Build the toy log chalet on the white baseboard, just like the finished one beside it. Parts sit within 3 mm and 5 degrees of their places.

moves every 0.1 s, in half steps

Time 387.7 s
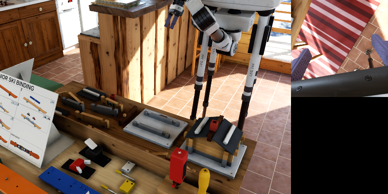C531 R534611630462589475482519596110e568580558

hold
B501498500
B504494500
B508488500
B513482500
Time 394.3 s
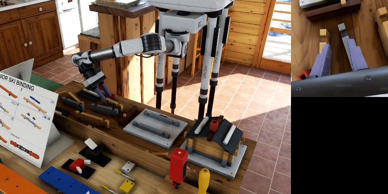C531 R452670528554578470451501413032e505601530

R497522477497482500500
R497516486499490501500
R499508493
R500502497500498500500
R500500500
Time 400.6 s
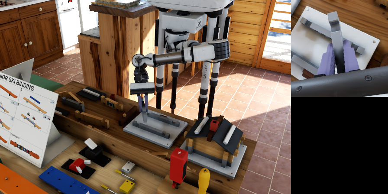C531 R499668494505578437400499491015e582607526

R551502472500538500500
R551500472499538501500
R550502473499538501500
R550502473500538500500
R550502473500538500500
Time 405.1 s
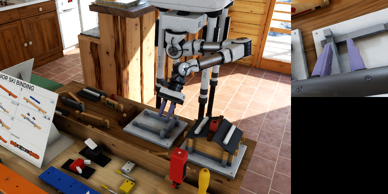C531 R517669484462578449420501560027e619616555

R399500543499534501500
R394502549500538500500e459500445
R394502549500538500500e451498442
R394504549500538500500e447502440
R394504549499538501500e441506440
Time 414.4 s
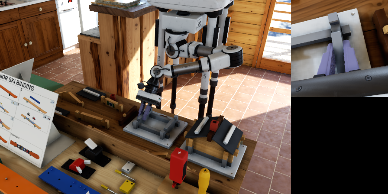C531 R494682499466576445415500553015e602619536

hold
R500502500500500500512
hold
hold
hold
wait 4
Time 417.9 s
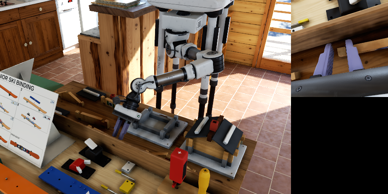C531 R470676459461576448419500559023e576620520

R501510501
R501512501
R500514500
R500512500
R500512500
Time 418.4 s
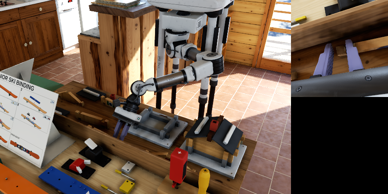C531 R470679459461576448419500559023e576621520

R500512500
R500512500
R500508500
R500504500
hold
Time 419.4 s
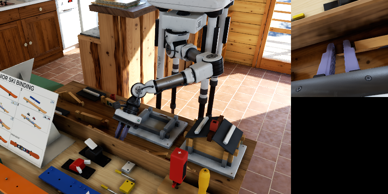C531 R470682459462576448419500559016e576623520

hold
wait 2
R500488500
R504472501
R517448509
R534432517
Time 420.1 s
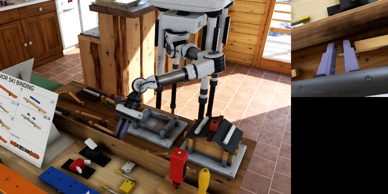C531 R472674460462576447419500559015e578620521

R552430527500498500500
R568438534e563454544
R580454542500496500500
R587468546
R590480546
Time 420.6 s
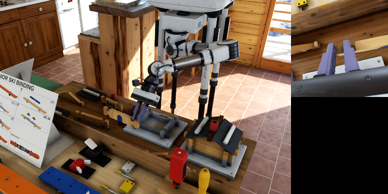C531 R492662470463576446418500557015e595610533

R593486546503496500500
R593492546
R593496549500496500500
R593500549
R592500547500498500500
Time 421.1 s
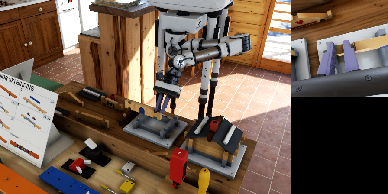C531 R517660482465576445416501555015e615609553

R592500547503496500500
R589502544e550504599
R573514537500498500500
R554526526500498500500
R530528516
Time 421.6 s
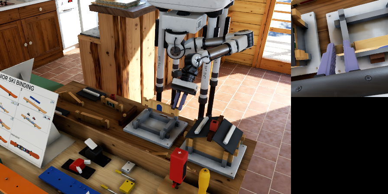C531 R535664492467576445415501553015e628612576

R513524507
R503514503
hold
R500500500
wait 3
R500502500
R500506500
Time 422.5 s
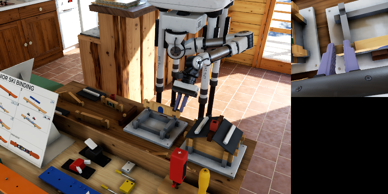C531 R536666492467577445415501553015e629614577

R500508500
R500508500
R500510500
R500512500
R501512501
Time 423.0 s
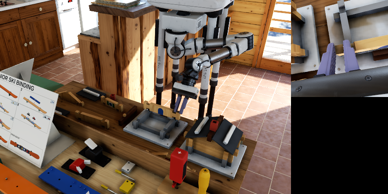C531 R536669492467577445415501553015e629615577

R501510501
R500510500
R500512500
R500512500
R500512500
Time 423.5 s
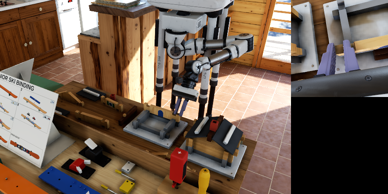C531 R537672492466576445415501553015e629617577

R500512500
R499508501
hold
hold
R500500500499500499510
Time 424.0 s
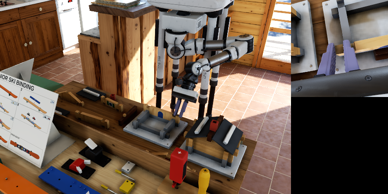C531 R536674492466576445415501553015e629619576

R500500500499500499508
hold
hold
hold
hold
hold
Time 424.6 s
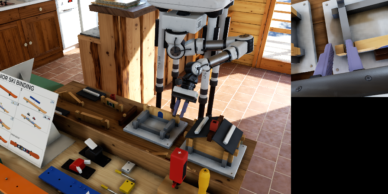C531 R536674492467576444415501553023e629618576

hold
R500488500
R499472499500498500500
R490456499500494500500
R477450500500488500500e486462480
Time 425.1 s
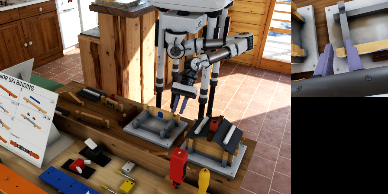C531 R535667492469576444413501550023e629615576

R459464501499478501500e475462455
R441484502499470501509e458464423
R429498502500466500500
R426504502500464500500
R426506502500462500500
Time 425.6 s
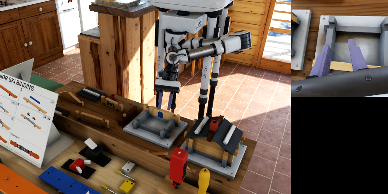C531 R520664493483576437404501527032e616606555

R428506504499462501500e402498386
R426506505499462501500e396516389
R426508505500462500500e386514399
R426508505500462500500e373500414
R425508507500462500500
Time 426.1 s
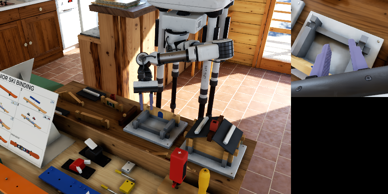C531 R499666494507576435401500489032e587607529

R426508508500462500500e369490444
R428508507500462500500e370488459
R428508507499462501500
R425508507499464501500
R425508507500464500500e380510484
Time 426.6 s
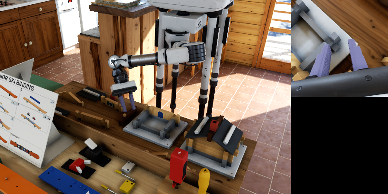C531 R481668496526576440409499459032e554607518

R426510508500462500500e383502495
R426510511500462500500e384490508
R425508509499464499500e387492516
R426506508499464499500e388492523
R426508508499464501500e394502526
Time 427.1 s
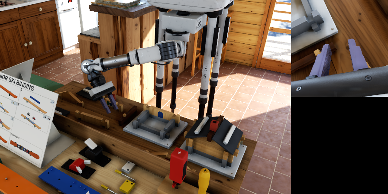C531 R460670499547575454430500428032e523606521

R426508508499464501500e398504533
R429510508499466501500e401512536
R438510508499470501500e416516535
R450514507500476500500e430518532
R466512503500484500500e453514524
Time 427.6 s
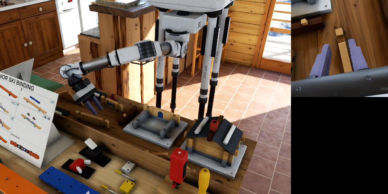C531 R444673502558576469453500412032e499609530

R480510503499490501500
R493506501
hold
hold
hold
R500512500
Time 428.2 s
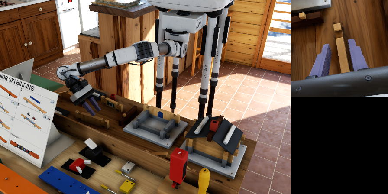C531 R442675502558576470455499411032e495611531

R500524500501502499500
R500542500
R500552500
R500546500
R500530500
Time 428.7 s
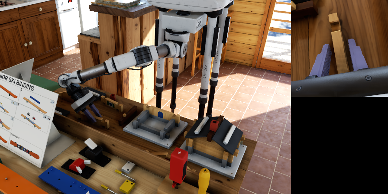C531 R442685502558576470455500411032e494616531

R500514500
hold
hold
R499500501501500501468
hold
R500500500500500500500
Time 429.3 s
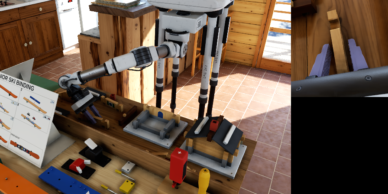C531 R442686502558576471455500411032e494617531

hold
hold
hold
hold
hold
R501484499
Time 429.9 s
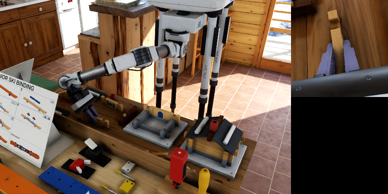C531 R442686502558576470454500411015e494617531

R509466497
R528446492
R554438483500502500500
R575438476
R591444472500502500500
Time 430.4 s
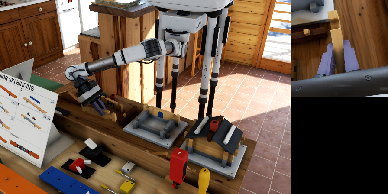C531 R455672498557576469453499412015e505607527

R599452470500502500500
R602458470500504500500
R605472467
R608484467501502499500
R611494467501504499500
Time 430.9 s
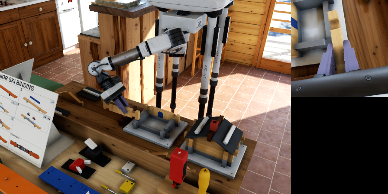C531 R479665490556576467451499413015e531594524

R611498467e605496495
R608500467500504500500e606506497
R605502467e602512501
R591510472500502500500e588518501
R572520479500502500500e566520502
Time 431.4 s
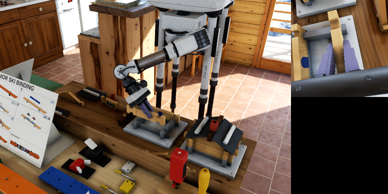C531 R509666481555576465448499415015e558595523

R543526486
R520528494
R504518499
hold
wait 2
R500502500
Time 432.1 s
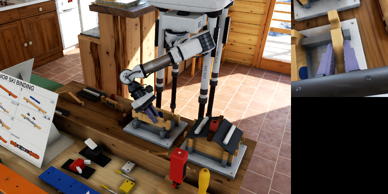C531 R513670479555576465447499415015e562597523

R500504500
R500508500
R500508500
R500510500
R499510501
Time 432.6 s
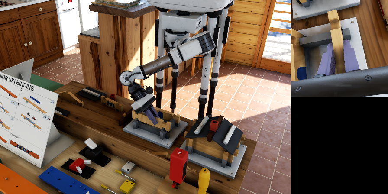C531 R513672479555576465447499415015e562598523

R499512501
R500510500
R500510500
R500510500
R500512500
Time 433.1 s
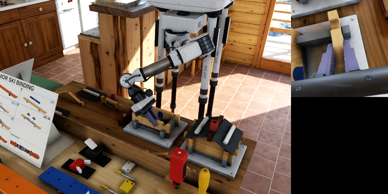C531 R513675479555576465447499415015e562600522

R500512500
R500512500
R500508500
R500504500
hold
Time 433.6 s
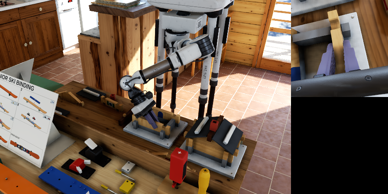C531 R513678479555576465447499415015e561601521

hold
R500500500501502499511
hold
R500500500500500500500
hold
hold
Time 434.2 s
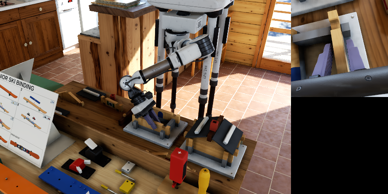C531 R513678479555575465447500415026e561601521

hold
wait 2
R500486500
R501468501
R507444501
R518432504499500501500e527466521
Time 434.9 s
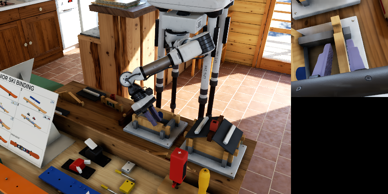C531 R513671479555575465447500415026e563598523

R544442510497500503500e559486523
R573462517494498503503e587494532
R595476522491498506500e602492546
R603480522491498506500e611506553
R607480521491498506500e611510562
